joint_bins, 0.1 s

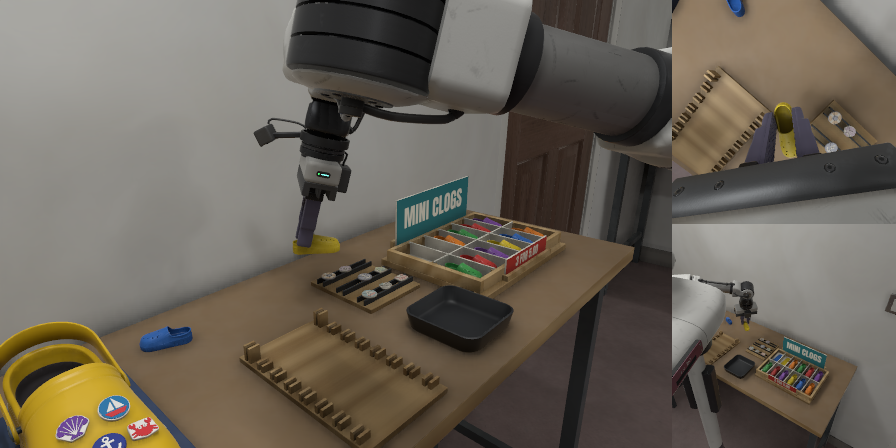R joints -42 106 94 112 -89 -83 -102, 734 -78 129, 21 14 -97, 53 -85 -1, 20. Torso joints 624. Base. Camera 403 514 385, 40 -85 -33, -91 -41 -3

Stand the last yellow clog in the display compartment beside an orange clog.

134 129 125 133 128 129 132 0 128 128 128 128
